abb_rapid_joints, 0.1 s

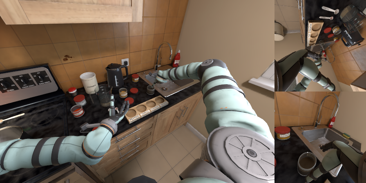R joints 87 73 -118 71 -128 38 -68, 603 -531 109, 41 17 -90, 40 -92 0, 81, tips 13 -10 103, 18 89 104, 3 90 105. L joints 78 26 -86 120 1 -71 -40, 404 -147 270, 70 -49 51, -11 64 76, 81, tips 13 10 103, 18 -89 104, 3 -89 105. Torso joints 349. Base. Camera 87 -47 578, 67 -41 -62, -51 -86 2
T_ROB_R: MoveAbsJ [86.7,72.7,-117.6,70.9,-127.9,37.6,-67.7], vmax, fine, tool0;
T_ROB_R: g_MoveTo 80.6;
T_ROB_R: Set_thumb [12.7,-10.4,103.3];
T_ROB_R: Set_index [17.8,89.1,104.2];
T_ROB_R: Set_middle [3.5,89.7,105.3];
T_ROB_L: MoveAbsJ [78.2,25.7,-86.0,120.5,1.3,-70.5,-40.3], vmax, fine, tool0;
T_ROB_L: g_MoveTo 80.6;
T_ROB_L: Set_thumb [12.7,10.3,103.3];
T_ROB_L: Set_index [17.8,-89.0,104.3];
T_ROB_L: Set_middle [3.4,-89.5,105.3];
Set_torso [348.7];
Set_base [0.0,0.0,0.0];

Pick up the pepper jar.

T_ROB_R: MoveAbsJ [86.4,72.5,-117.6,70.7,-128.0,37.4,-67.5], vmax, fine, tool0;
T_ROB_R: Set_thumb [12.6,-10.3,103.3];
T_ROB_R: Set_index [17.8,89.0,104.3];
T_ROB_R: Set_middle [3.4,89.6,105.3];
T_ROB_L: MoveAbsJ [84.7,26.8,-94.2,118.1,2.2,-71.8,-63.7], vmax, fine, tool0;
Set_torso [350.4];
Set_base [-0.1,-0.1,0.0];
